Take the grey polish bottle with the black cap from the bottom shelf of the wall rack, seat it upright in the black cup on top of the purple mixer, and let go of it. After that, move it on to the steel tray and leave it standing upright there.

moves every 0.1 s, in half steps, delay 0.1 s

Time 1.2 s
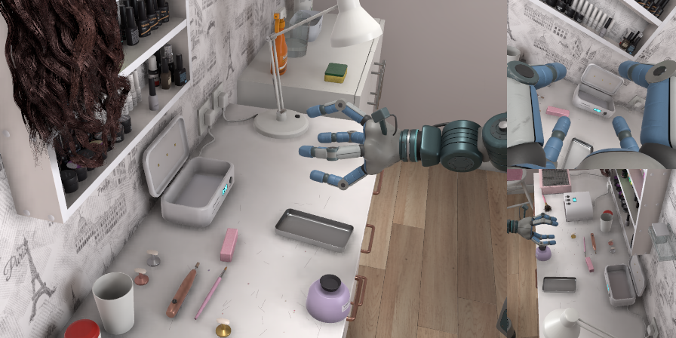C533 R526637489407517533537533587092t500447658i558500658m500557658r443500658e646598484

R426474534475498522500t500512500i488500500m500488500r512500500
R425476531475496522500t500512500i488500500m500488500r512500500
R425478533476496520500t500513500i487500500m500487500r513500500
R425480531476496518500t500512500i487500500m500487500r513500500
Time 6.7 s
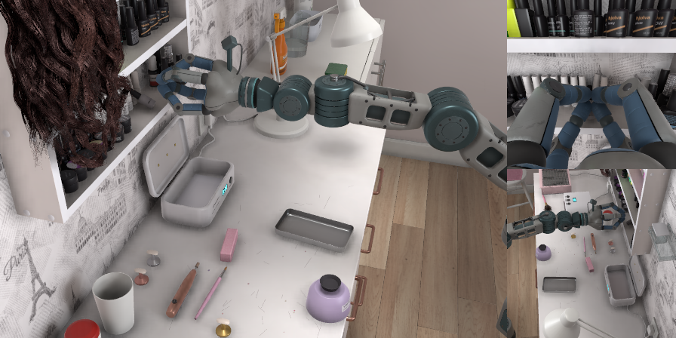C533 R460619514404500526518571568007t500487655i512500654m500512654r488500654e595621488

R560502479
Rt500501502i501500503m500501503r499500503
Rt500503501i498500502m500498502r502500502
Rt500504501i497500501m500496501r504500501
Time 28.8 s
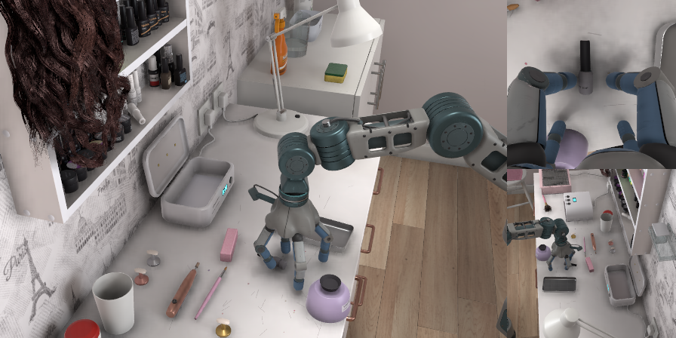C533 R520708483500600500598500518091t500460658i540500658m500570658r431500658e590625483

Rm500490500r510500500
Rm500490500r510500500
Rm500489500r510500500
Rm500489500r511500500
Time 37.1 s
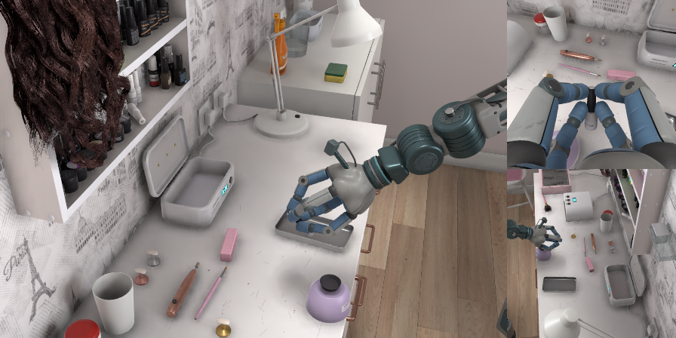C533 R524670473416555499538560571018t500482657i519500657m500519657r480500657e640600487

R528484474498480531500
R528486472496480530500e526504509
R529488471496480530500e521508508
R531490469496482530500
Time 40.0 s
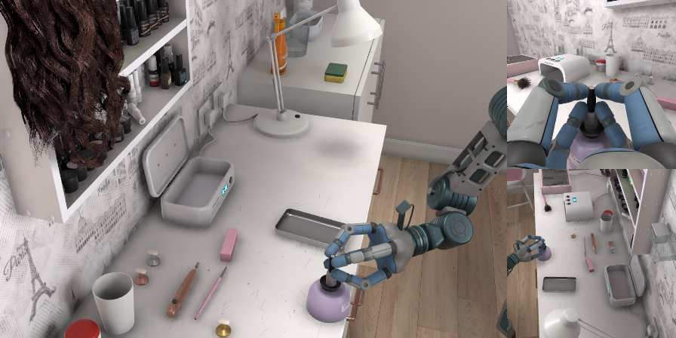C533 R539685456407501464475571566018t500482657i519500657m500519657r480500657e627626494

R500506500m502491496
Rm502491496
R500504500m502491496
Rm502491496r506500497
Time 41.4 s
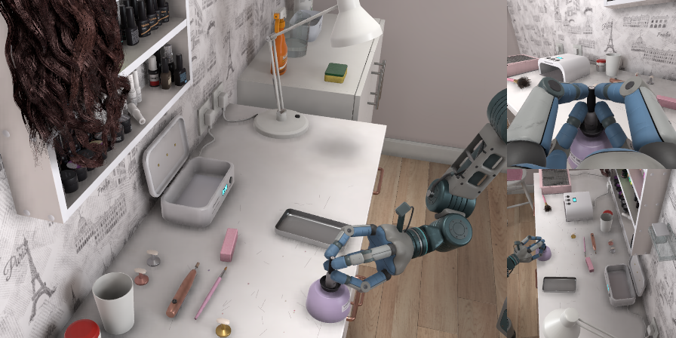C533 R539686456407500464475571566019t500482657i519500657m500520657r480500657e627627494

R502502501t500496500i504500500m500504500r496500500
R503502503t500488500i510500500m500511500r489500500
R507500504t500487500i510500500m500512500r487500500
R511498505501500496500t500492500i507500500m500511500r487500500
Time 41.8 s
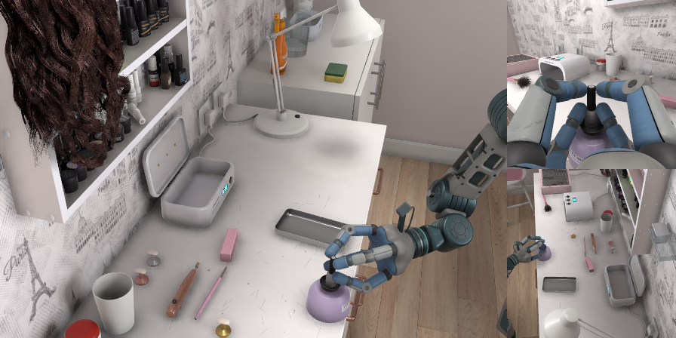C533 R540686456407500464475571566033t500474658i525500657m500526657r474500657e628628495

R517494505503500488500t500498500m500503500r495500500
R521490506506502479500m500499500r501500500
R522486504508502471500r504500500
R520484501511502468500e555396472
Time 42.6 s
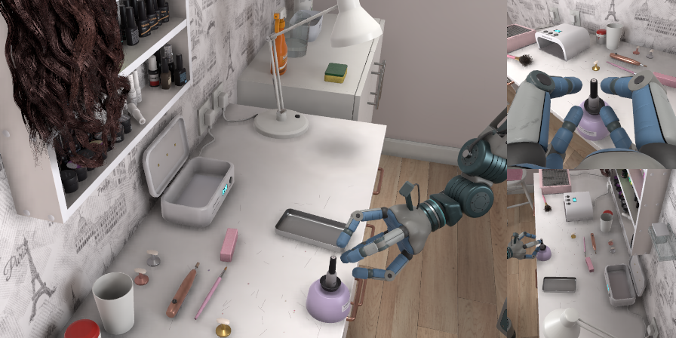C533 R547682458412537469502567574043t500469658i530500657m500531657r469500657e649600490

R493480496511504466500
R489486495509504465500
R485488494510504463500
R481494493512504464500
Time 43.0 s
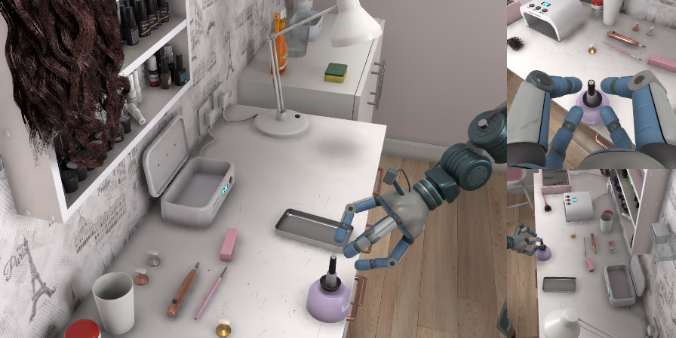C533 R546678458424561476521558579043t500469658i530500657m500531657r469500657e652598490

R477500492511504466500
R477506492511504466500
R477510492511504466500
R479514492508504469500
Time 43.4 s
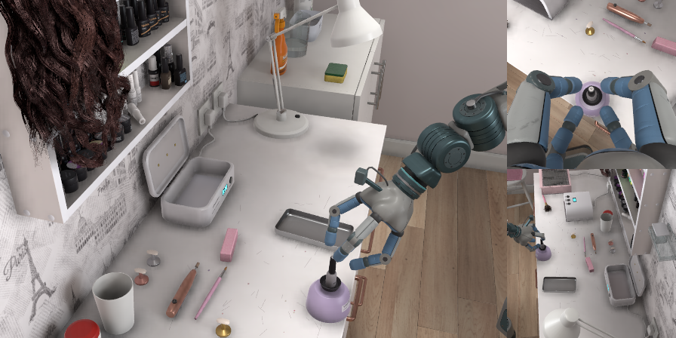C533 R542679456442580484536543583043t500469658i530500657m500531657r469500657e641599486

R483516495506502477500
R486516496506502487500
R490514497
R496510499500500500500
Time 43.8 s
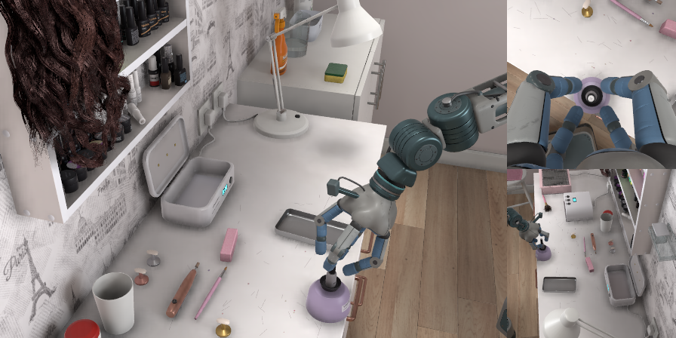C533 R538683455454588489544533584043t500469658i530500657m500531657r469500657e633601483

hold
hold
R500500500t500501500
Rt500505500i496500500m500496500r504500500
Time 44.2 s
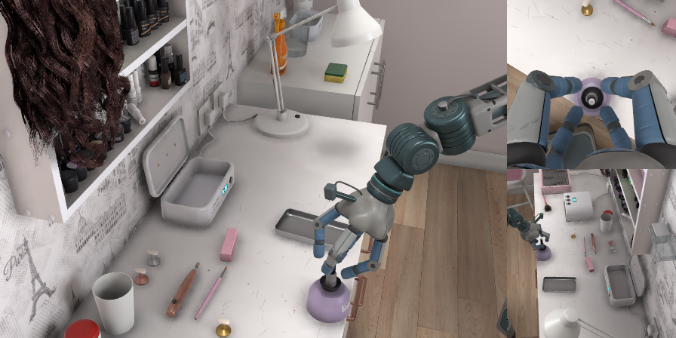C533 R538683455454588488543534584043t500469658i530500657m500531657r469500657e632601483

R502500501
Rt500505500m500496500
Rt500505500i496500500m500496500r504500500
Rt500505500i496500500m500496500r504500500
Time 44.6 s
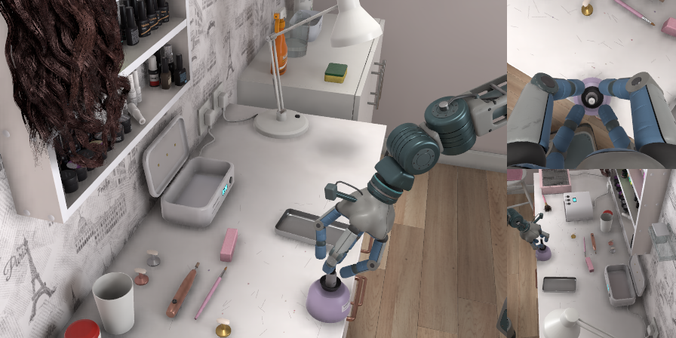C533 R538683455454588488543534584032t500475658i526500657m500527657r473500657e633601483

Rt500505500i496500500m500496500
Rt500505500i496500500m500496500r504500500
Rt500505500i496500500m500496500r504500500
Rt500505500i496500501m500496501
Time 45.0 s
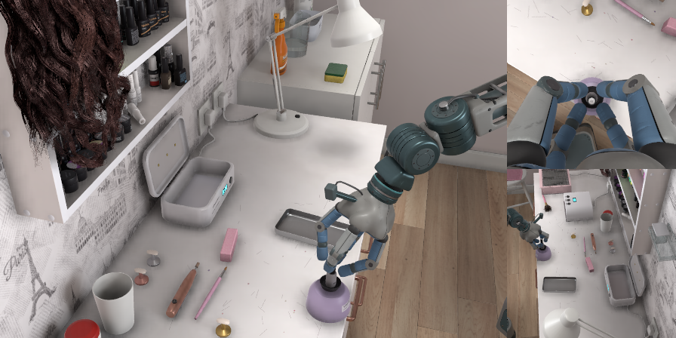C533 R538683455454588488543534584021t500482658i522500657m500522657r478500657e633601483

Rt500505500i496500501m500496501r504500501
Rt500505500i495500500m500495500r504500500
Rt500505500i494500500m500494500r504500501
Rt500506500i494500500m500494500r505500500
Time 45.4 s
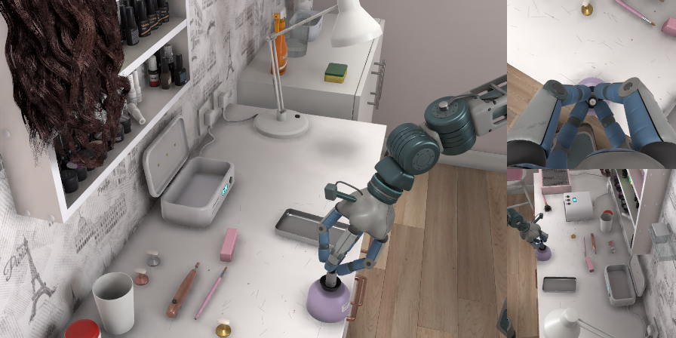C533 R538683455454588488543534584012t500487658i516500658m500518658r482500657e633601483

Rt500501500i495500500m500499500r505500500
Rt500500499i499500500m500500499r506500500
Rt500504498i497500498m500495498r502500499
Rt500508497i492500496m500490496r505500497
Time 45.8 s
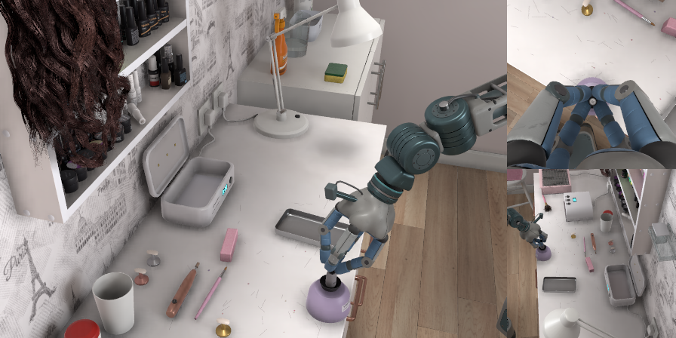C533 R538683455454588488543534584011t500487658i515500659m500518658r485500658e633601483

Ri490500495m500489496r506500496
Ri491500496
hold
R500498500r507500497
R500490500
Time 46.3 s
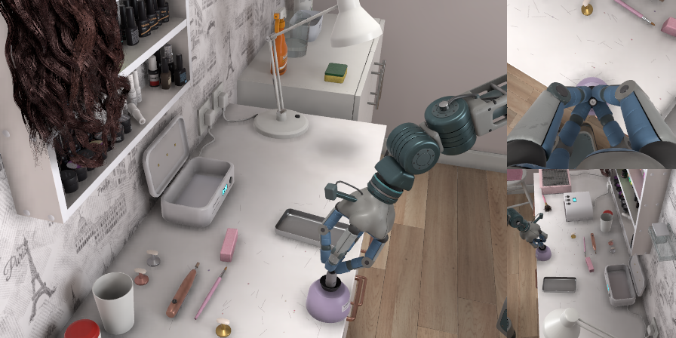C533 R538683455454588488543533584009t500489658i514500658m500516659r486500658e633601483

R499478502i491500496
R499466512500502500500m500489495
R499462527501504498500t500507496r507500496
R500470552501508498500
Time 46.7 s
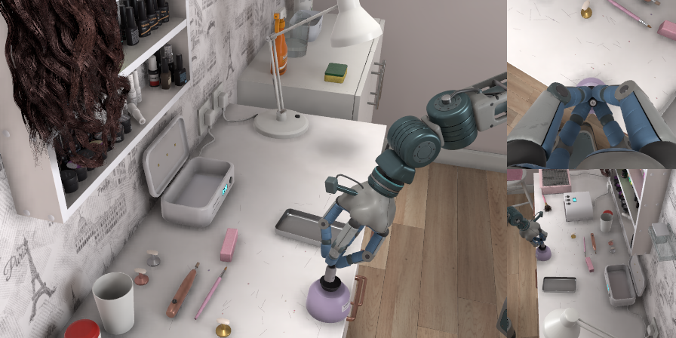C533 R538678457454588489544533583008t500489658i514500658m500516659r486500658e635600484

R500480577501514498500i491500495
R500490591499518496500m500488494r508500496
R498500597500520494500i490500495
R498508599502522494500
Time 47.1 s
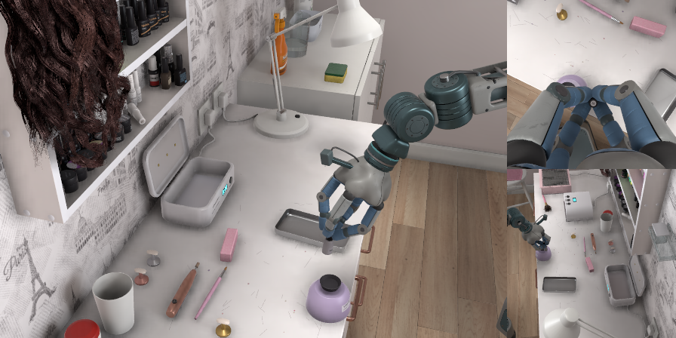C533 R538674474456590494554532578008t500489658i513500658m500516659r486500657e636600489

R498512599502524494500
R498516597501524496500t500507497
R499522595501522496500
R500534589501518496500m500487494r509500496
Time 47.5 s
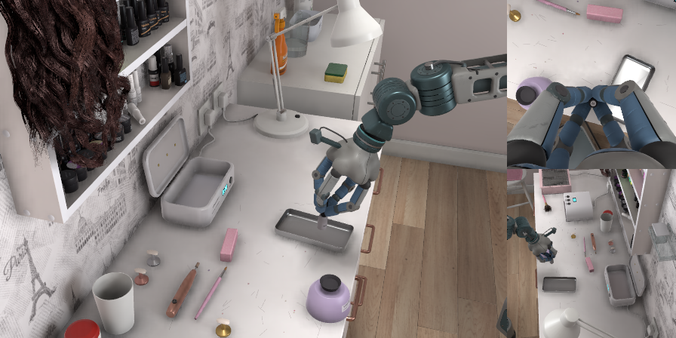C533 R537678496459591502568529567008t500489658i513500658m500516659r486500657e634601493

R499546581501516496500t500508496
R499552558501510498500
R499550535
R502540517502502501500
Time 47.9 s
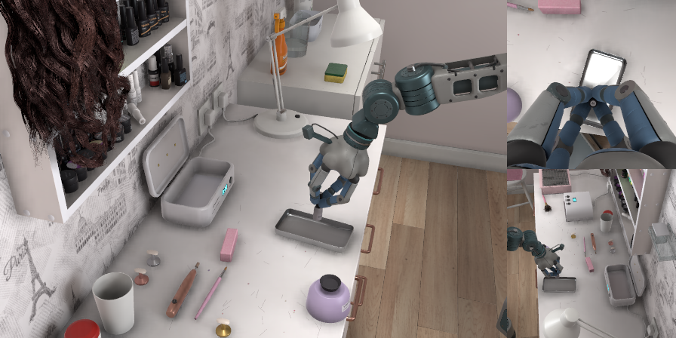C533 R537688511462592505575527561008t500489658i513500658m500516659r486500657e629604497

R502530507
R500514500
R500504500
hold
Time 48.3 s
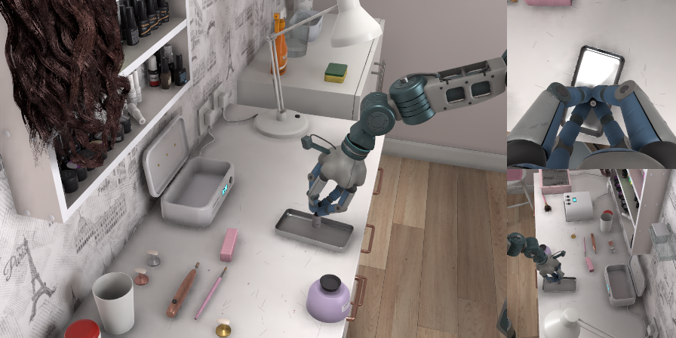C533 R537693513462592506575527560008t500489658i513500658m500516659r486500657e628605498

hold
R500502500
R500506500
R500508500
R500508500
R500510500
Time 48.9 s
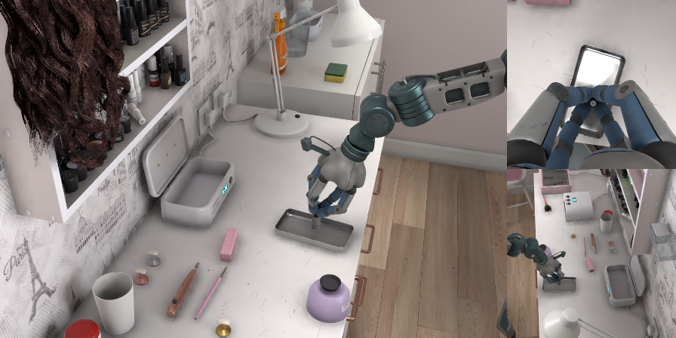C533 R537694513462592506575527560008t500489658i513500658m500516659r486500657e627605498

R500510500
R502508501
R502508501
R500508500
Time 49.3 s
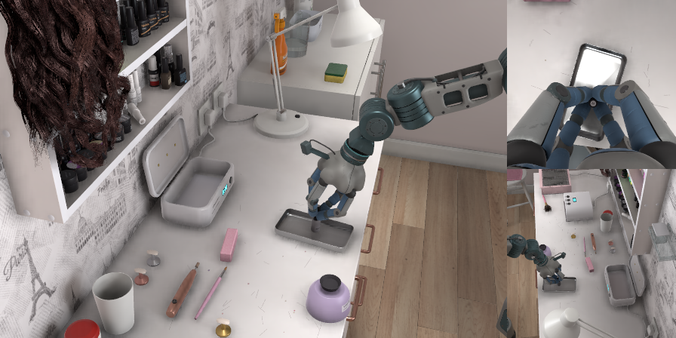C533 R537697513462592506575527560008t500489658i513500658m500516659r486500657e627606498

R500508500
R501506498
R501504498
R500504500
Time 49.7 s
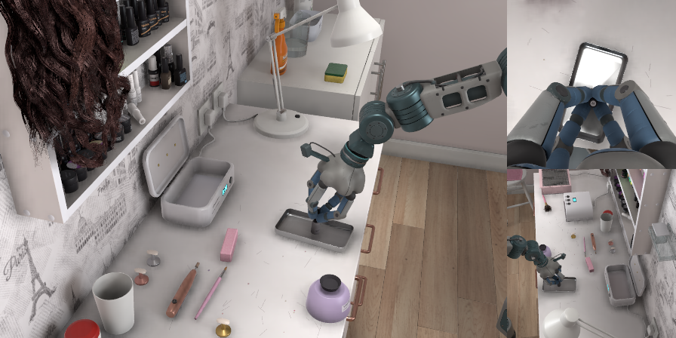C533 R537698512461592506575527560008t500489658i513500658m500516659r486500657e626606498

R500500500
hold
hold
Rt500507497i490501495m501487493r509501495
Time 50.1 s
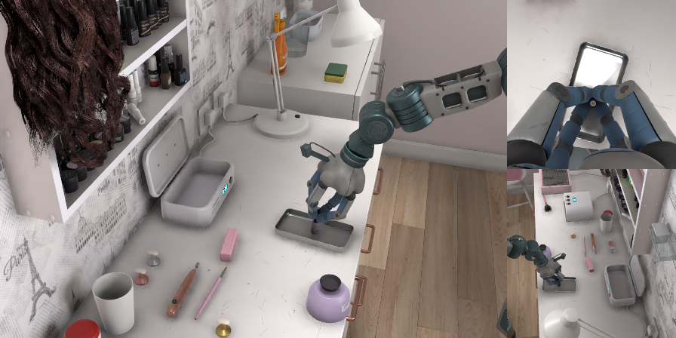C533 R537698512462592506575527560008t500489658i513500658m500516659r486500657e626606498

hold
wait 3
R502502501
hold
hold
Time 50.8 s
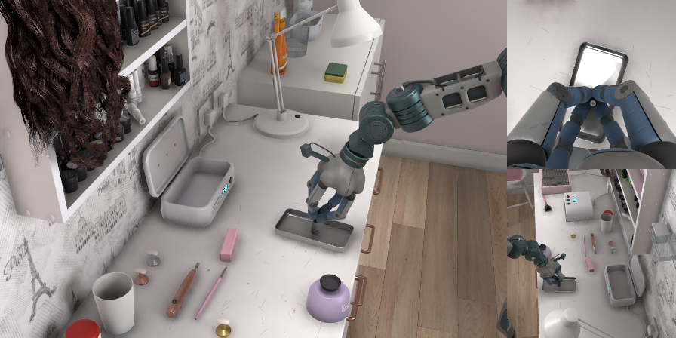C533 R537698512461592506575527560008t500489658i513500658m500516658r486500657e626606498

hold
Rt500505498i493501497m501491496r506501497
Rt500501499i498500499m500497499r502500499
R500500500t500499500i501500500m500501500r499500500
Rt500497500i503500500m500503500r497500500
R502494501t500494500i505500500m500505500r495500500
R506488500t500482499i518500499m500518499r481500500
R513472497t500474499i527500500m500527499r471500500
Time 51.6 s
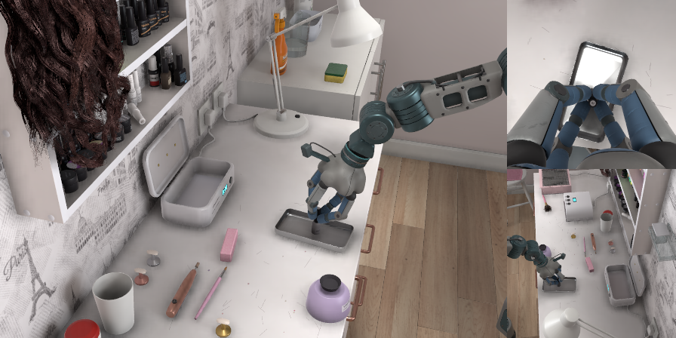C533 R538697512462592506575527560017t500484658i517500658m500520659r482500657e627605498

R519456497499500502500t500465499i534500500m500534499r464500500
R528438495500500506500t500473500i531500500m500530499r468500500
R539424494501500511500t500479499i521500499m500519499r481500499
R541422493501502513500
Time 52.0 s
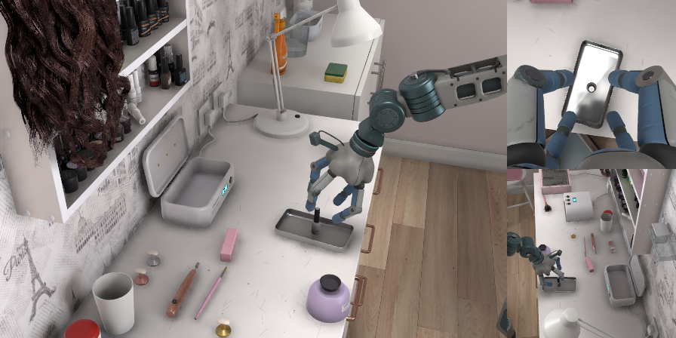C533 R543686512458591507574530560087t500448658i552500658m500554658r446500658e639600497

R539432494501502513500t500494500r497500500
R528450495500500508500t500498500m500501500r499500500
R519468497501500504500
R509484498
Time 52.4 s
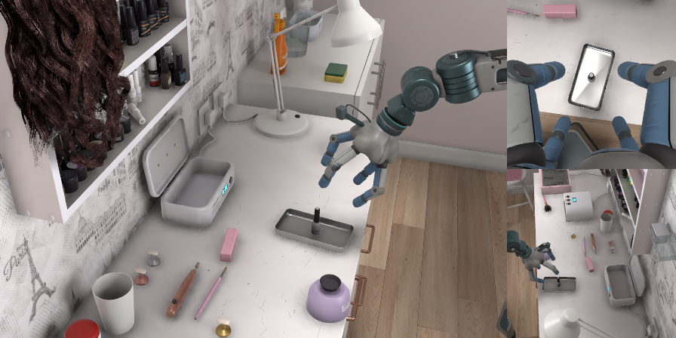C533 R550673511451587507572535560101t500440657i560500657m500560657r440500657e652597495

hold
hold
hold
R500498500
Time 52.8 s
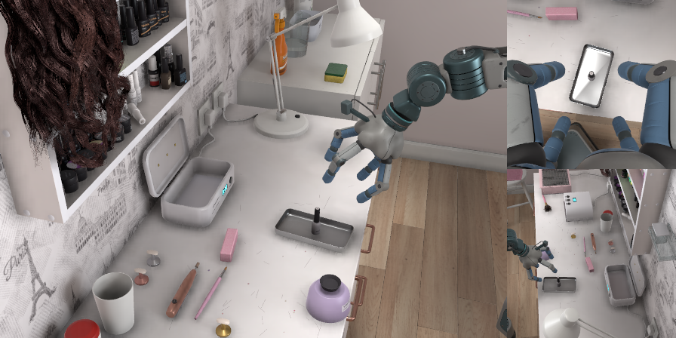C533 R551672510451587508572535560101t500440657i560500657m500560657r440500657e652597495

R500488500e499488502
R500472500e499472502
R500458500e500460500
R501450498e502458501
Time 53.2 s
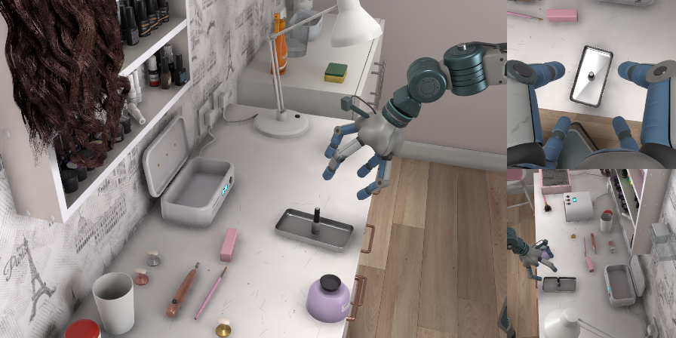C533 R551667511451587508572535560101t500440657i560500657m500560657r440500657e652592495

R500448500e502458501
R500454500e500458500
R500460500e500458500
R500460500e500458500
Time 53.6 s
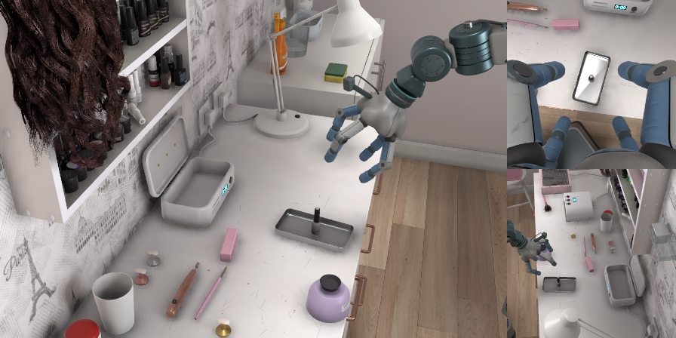C533 R551656510451587508572535560101t500440657i560500657m500560657r440500657e652583496

R500458500e500458500
R500458500e500458500
R500460500e500458500
R500460500e500458500
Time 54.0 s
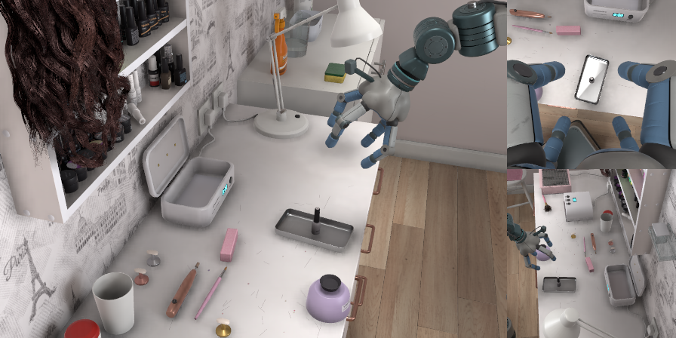C533 R551647510451587508572535560101t500440657i560500657m500560657r440500657e652574496

R500460500e500458500
R500466500e498458499
R500478500e498466499
R500492500
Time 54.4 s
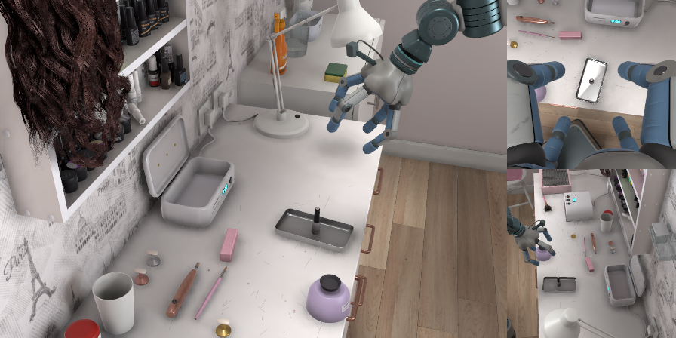C533 R551639510451587508572535560101t500440657i560500657m500560657r440500657e652565496

hold
hold
hold
hold
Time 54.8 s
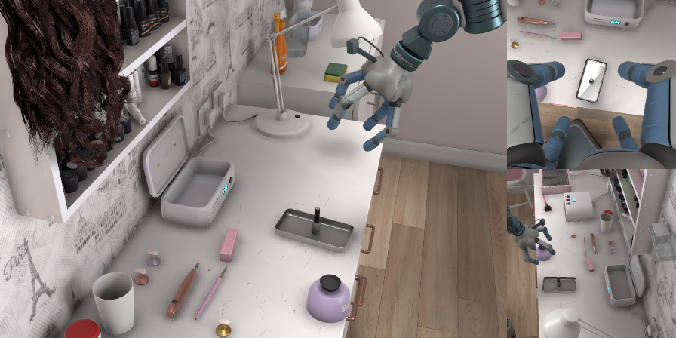C533 R551639510451587508572535560101t500440657i560500657m500560657r440500657e652565496

Rt500499500i502500500r498500500
Rt500493502i513500501m500507502r487500501
Rt500485502i537500497m500518502r463500497
Rt500473501i549500490m500528501r451500490
Rt500474499i544500486m500527499r456500486
Rt500482498i529500486r471500486
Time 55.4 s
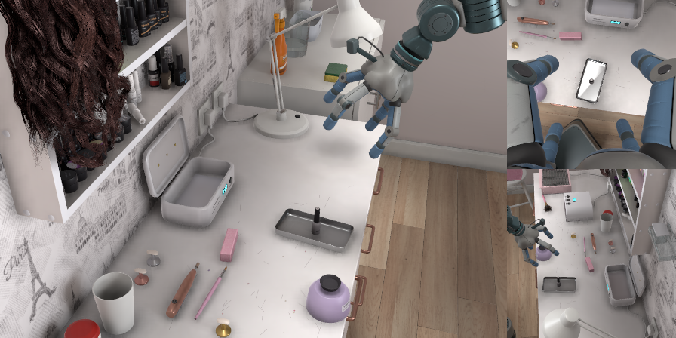C533 R551639510451587508572535560142t500419660i597500654m500580660r403500654e652565496

Rt500492498i516500490m500509498r484500490
hold
Ri506500495r493500495
R494500498t500508500i506500495m500492500r494500495
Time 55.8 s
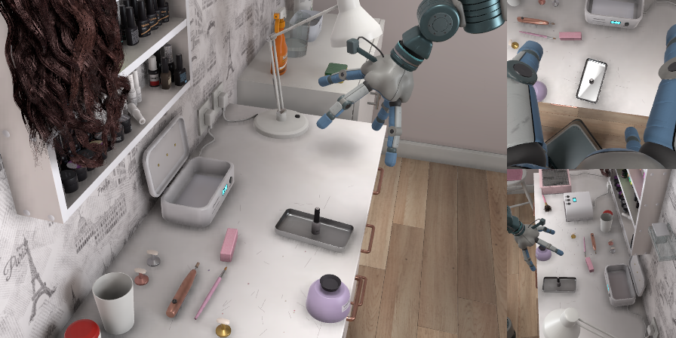C533 R551639510451587508572535560160t500407657i619500642m500593658r381500642e652565496

R479498494505498505500t500512500m500488500
R461496489510498509500t500512500r498500498
R445494483517496515500t500511499m500490499
R433492480521494520500t500512500m500490500
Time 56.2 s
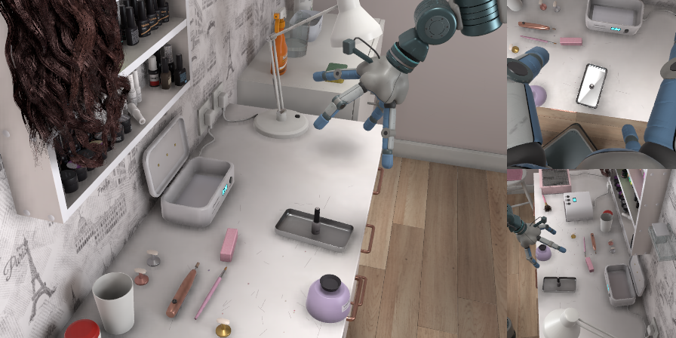C533 R545638509447584511569536563144t500419658i624500638m500582658r376500638e648565494

R433492480525492523500t500512500m500489500
R435492480527492524500t500513500m500489500
R439494481529494524500t500512500m500489500
R443494482528494526500t500512500m500489500
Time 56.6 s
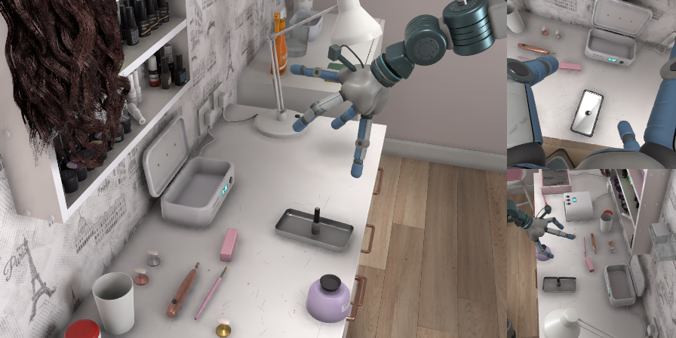C533 R530637505433571522560534573117t500434657i624500638m500570658r376500638e640566490

R446494485528492526500t500512500m500489500
R448496486527492524500t500512500m500489500
R446496485527492524500t500512500m500489500
R444496485528492526500t500512500m500488500
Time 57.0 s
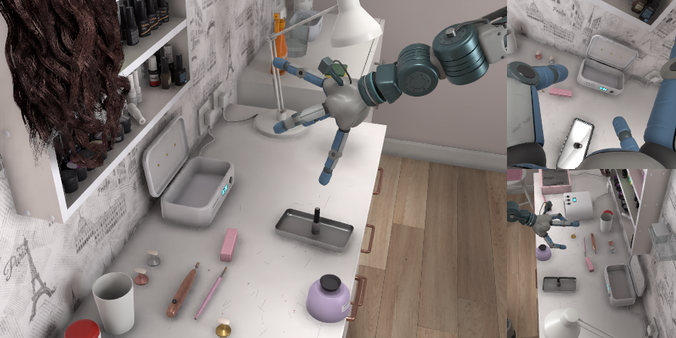C533 R517635501420552530549528582090t500449658i624500638m500558658r376500638e631569485

R446496485528492526500t500512500m500488500
R445498487527492524500t500512500m500488500
R444498487527492524500t500512500m500487500
R441496488526494526500t500505500m500487500
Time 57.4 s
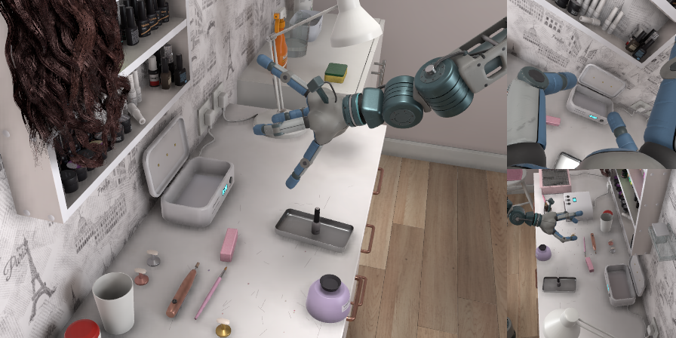C533 R505634498410530533540519590062t500464658i624500638m500544658r376500638e618575480

R439496488526494526500t500505500m500487500
R435496488527492524500t500505499i498500501m500493498r501500501
R429498487525492523500t500501500i499500500m500498500r500500501
R427496488523494521500t500504499i499500501m500493498
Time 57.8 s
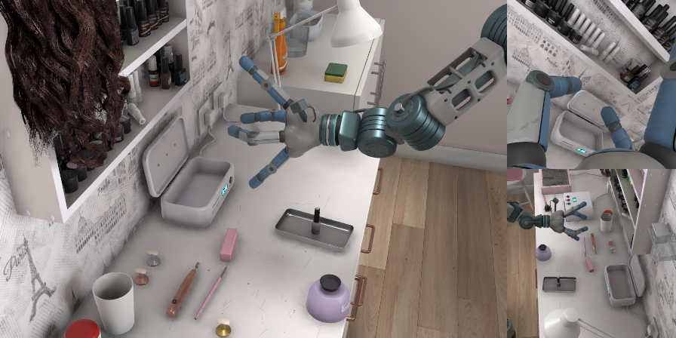C533 R491632495405506532532508594042t500471657i623500638m500532657r376500638e603586475

R425496488517496515500t500499500i501500499m500500501
R424494492509496511500t500503499i501500500m500496499
R423494493t500498501m500501501
R422496497
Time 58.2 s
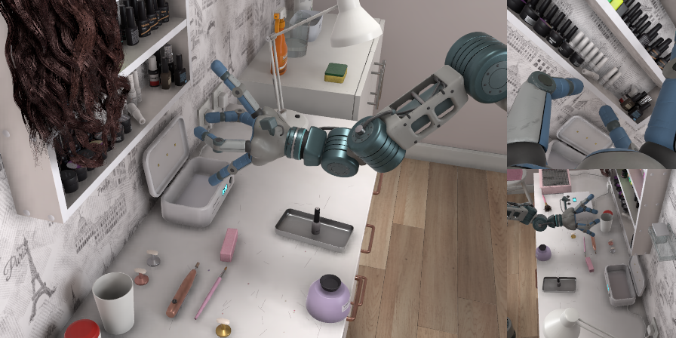C533 R474631492404493529529500596038t500472657i624500638m500529657r376500638e591596473

R423498500500500500500
R431500504
R446500506
R467498508
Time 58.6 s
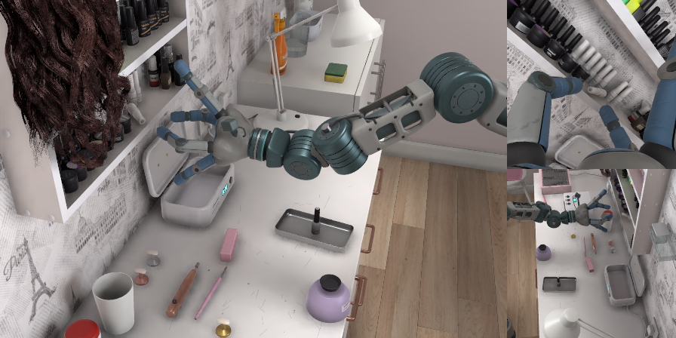C533 R458631492405493529529500596041t500470658i624500638m500530658r376500638e582604472

R486498505
hold
hold
R499500502
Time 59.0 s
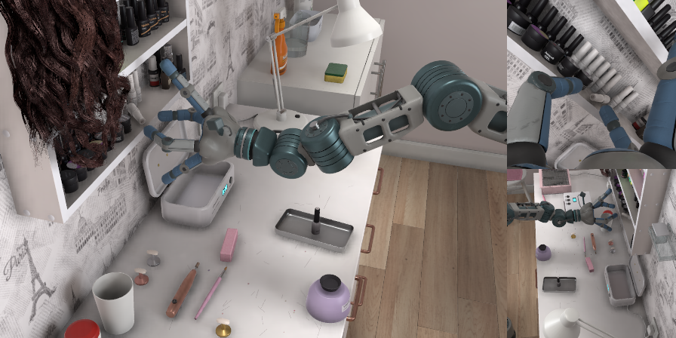C533 R455631493404493529529500596041t500470658i624500638m500530658r376500638e581605472

R499500502
Ri499500501
Ri490500509
hold
Ri490500508
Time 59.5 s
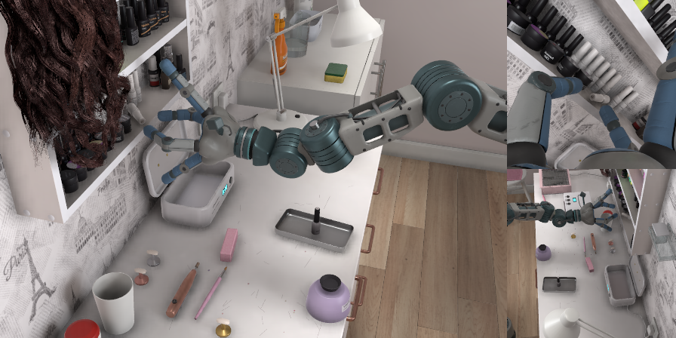C533 R455631493404493529529500596041t500470658i620500642m500530658r376500638e581605472

Ri493500505
hold
Ri494500504
Ri494500504
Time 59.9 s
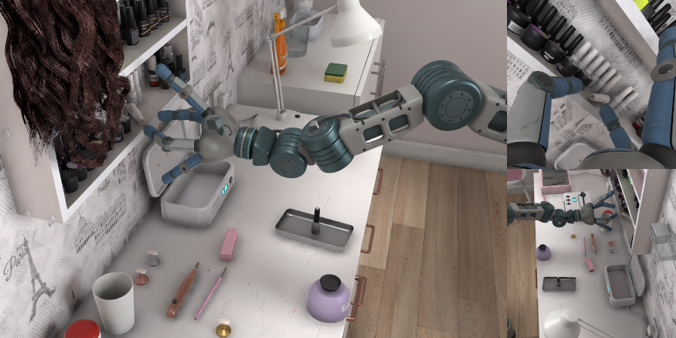C533 R455631493404493529529500596041t500470658i611500649m500530658r376500638e581605472

Ri494500503
hold
Ri497500501
Ri495500502
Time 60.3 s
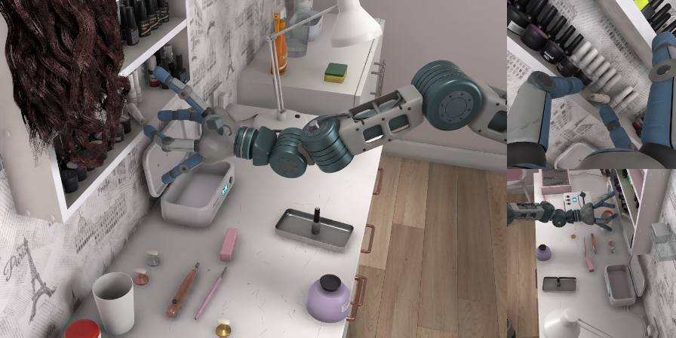C533 R455631493404493529529501596041t500470658i604500652m500530658r376500638e581605472

Ri493500503
R497500503501500498500i493500503
R491500510498500493500i494500503
R485500519495500486500i494500502
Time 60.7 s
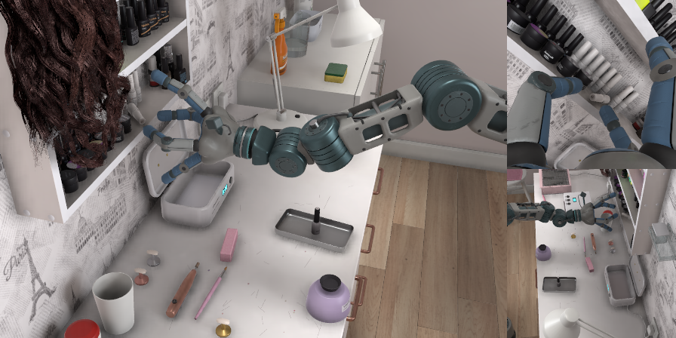C533 R454631494404495529529500596041t500470658i597500655m500530658r376500638e581605473

R482500522495498482500
R482500522495498480500i496500501
R482500522495500482500i496500501
R483498522497500487500i496500501
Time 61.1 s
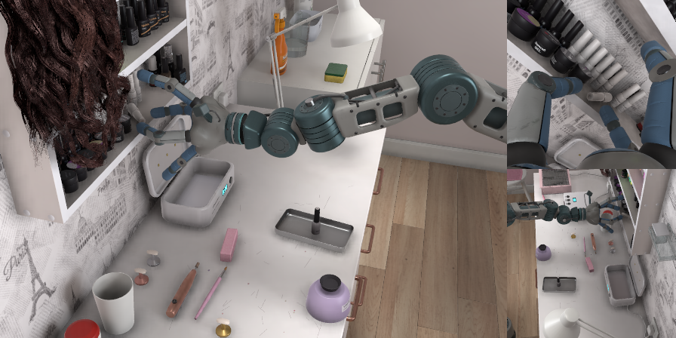C533 R449631499405509528528500596041t500470658i592500657m500530658r376500638e580604476

R488500522
R490502522
R491502516498500499500
R492500514
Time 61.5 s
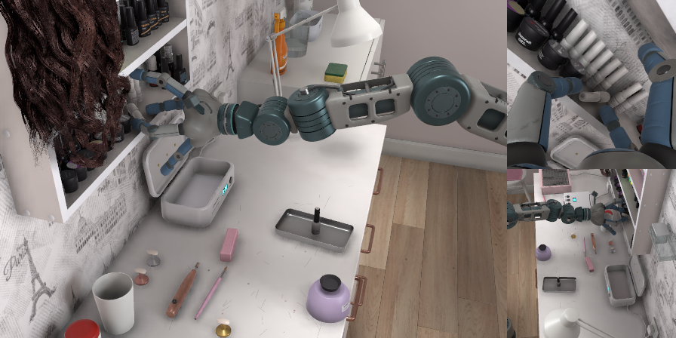C533 R447632503405512528528500596041t500470658i589500658m500530658r376500638e578606478

R494500513
R494502513
hold
hold
